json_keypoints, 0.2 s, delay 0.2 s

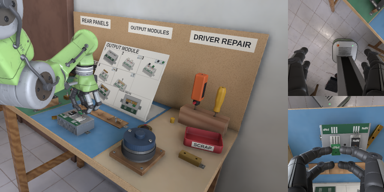R 404 -252 864, 0 0 -100, 62 78 0, 14, tips 18 -15 131, 18 15 131, -18 11 130, -18 -11 130. L 351 167 1024, 0 0 -100, 0 -100 0, 126, tips 18 74 147, 18 -74 147, -18 -74 147, -18 74 147. Base. Camera -291 -418 1227, 92 -7 -38, -4 -100 9
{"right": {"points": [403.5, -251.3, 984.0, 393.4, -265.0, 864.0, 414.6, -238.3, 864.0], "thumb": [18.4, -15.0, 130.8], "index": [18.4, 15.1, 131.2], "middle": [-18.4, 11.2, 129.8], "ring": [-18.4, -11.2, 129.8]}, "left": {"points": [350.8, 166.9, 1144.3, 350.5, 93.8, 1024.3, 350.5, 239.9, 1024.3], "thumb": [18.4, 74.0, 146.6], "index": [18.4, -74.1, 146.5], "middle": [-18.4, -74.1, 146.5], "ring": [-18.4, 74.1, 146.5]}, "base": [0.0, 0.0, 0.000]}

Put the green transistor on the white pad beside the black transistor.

{"right": {"points": [396.9, -248.9, 982.8, 387.2, -260.8, 862.8, 406.2, -236.5, 862.8], "thumb": [18.4, -14.0, 129.8], "index": [18.4, 12.5, 130.0], "middle": [-18.4, 12.3, 129.7], "ring": [-18.4, -12.4, 129.8]}, "left": {"points": [350.8, 166.7, 1144.3, 350.7, 93.6, 1024.3, 350.7, 239.7, 1024.3]}, "base": [-0.2, 0.0, 0.000]}
